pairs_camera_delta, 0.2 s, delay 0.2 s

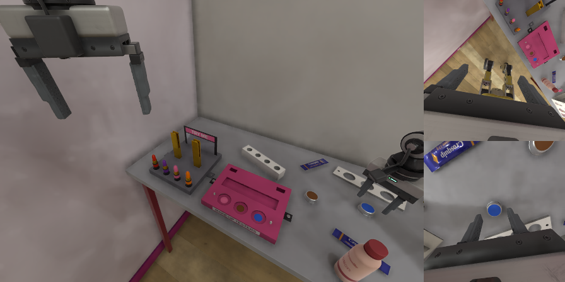R 470 174 505, 1 80 60, -48 -52 71, 54. L -162 -51 263, 0 80 60, 99 -7 9, 110. Base. Camera 493, 0 -80 -60

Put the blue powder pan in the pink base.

R: position x=+1 y=+25 z=+19 rotation rx=+0.1 ry=+0.0 rz=+0.0 | base forward=+0 left=+0 turn_left=+0.0
